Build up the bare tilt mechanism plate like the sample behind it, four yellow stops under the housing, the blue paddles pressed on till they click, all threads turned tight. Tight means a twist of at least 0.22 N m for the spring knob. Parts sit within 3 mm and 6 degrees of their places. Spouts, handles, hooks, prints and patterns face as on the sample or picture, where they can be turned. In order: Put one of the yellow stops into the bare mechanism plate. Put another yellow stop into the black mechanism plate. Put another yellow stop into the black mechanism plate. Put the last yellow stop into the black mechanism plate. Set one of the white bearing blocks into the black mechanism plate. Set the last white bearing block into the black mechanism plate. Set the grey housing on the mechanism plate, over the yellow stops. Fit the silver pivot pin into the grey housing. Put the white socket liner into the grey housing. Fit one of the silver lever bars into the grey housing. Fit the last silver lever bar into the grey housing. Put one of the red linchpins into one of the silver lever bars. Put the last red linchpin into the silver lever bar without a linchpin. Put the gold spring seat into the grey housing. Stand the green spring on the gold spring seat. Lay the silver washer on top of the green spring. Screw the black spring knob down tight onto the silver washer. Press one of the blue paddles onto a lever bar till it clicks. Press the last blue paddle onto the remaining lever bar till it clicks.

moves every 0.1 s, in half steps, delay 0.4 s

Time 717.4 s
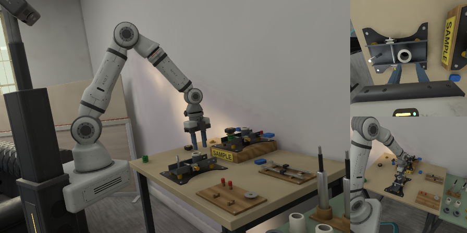C507 R521578543501600501588499548029e461451529

R600518428
R599518426
R601518426
R600518428
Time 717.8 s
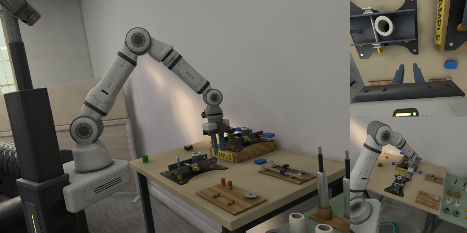C507 R542581528501600501588499548024e475461522

R598518430
R596518430
R593516433
R581514443500502500500
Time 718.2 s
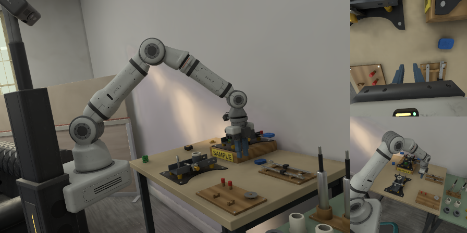C507 R563585513501600501588499548024e487476514

R564512456
R545508468
R528504481
R514500493
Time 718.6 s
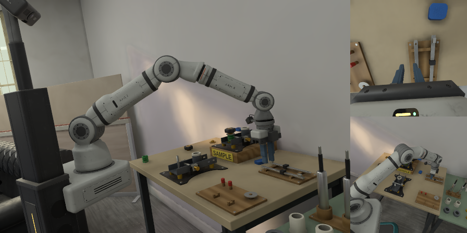C507 R583588499501600501588499548024e498496507

hold
hold
hold
R501508494
